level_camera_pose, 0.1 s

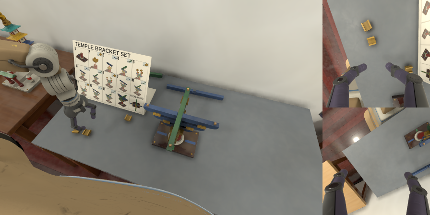R 401 278 124, 0 100 -1, -61 1 79, 126, tips 0 -74 146, 0 74 147. L -309 569 330, -1 100 0, 46 0 89, 42, tips 0 30 146, 0 -29 147. Base. Head 23 54. Camera 700, 0 82 58, 100 0 0
R600569281500600499439501579126t500500500i500500500 L423642332499600500546500589042t500500500i500500500 B500500500 E500500

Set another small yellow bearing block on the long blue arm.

L411649335500600500527500596042
